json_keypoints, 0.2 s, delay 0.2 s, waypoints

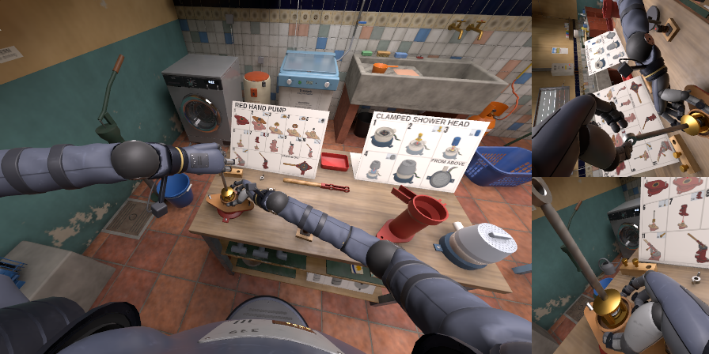R 500 174 73, -12 81 -57, 99 15 0, 37, tips 16 12 124, 16 81 125, 6 45 62, -10 43 56, -22 42 51. L 481 178 266, 70 10 -71, -13 99 1, 22, tips 15 -30 123, 23 -66 125, 6 -67 124, -9 -40 66, -21 -39 59. Base. Head 5 50. Camera 126 6 648, 64 5 -76, 8 -100 0
{"right": {"points": [515.2, 76.9, 142.4, 472.4, 169.8, 73.4, 528.3, 178.4, 73.6], "thumb": [15.9, 11.6, 124.1], "index": [15.9, 81.0, 125.5], "middle": [6.1, 45.4, 62.4], "ring": [-10.1, 43.1, 55.6], "little": [-22.0, 41.9, 50.7]}, "left": {"points": [396.8, 166.1, 351.5, 477.8, 198.7, 266.6, 483.3, 157.0, 266.3], "thumb": [15.4, -29.7, 123.1], "index": [23.2, -66.4, 124.6], "middle": [6.1, -67.1, 124.5], "ring": [-9.5, -40.1, 65.7], "little": [-21.1, -39.1, 59.0]}, "base": [0.0, 0.0, 0.000], "head": [0.080, 0.871]}

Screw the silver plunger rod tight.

{"right": {"points": [515.6, 78.1, 142.0, 479.9, 171.2, 72.2, 520.9, 177.7, 72.2], "thumb": [17.2, 48.7, 115.0], "index": [19.3, 44.1, 115.3], "middle": [6.2, 44.6, 63.2], "ring": [-10.2, 43.4, 55.5], "little": [-21.6, 41.9, 50.7]}, "left": {"points": [414.6, 142.9, 344.8, 483.7, 196.3, 259.4, 501.2, 154.5, 259.5], "thumb": [14.6, -26.6, 124.0], "index": [24.0, -67.0, 125.6], "middle": [6.1, -67.5, 125.4], "ring": [-9.6, -40.6, 65.4], "little": [-21.4, -39.1, 59.9]}, "head": [0.082, 0.871]}
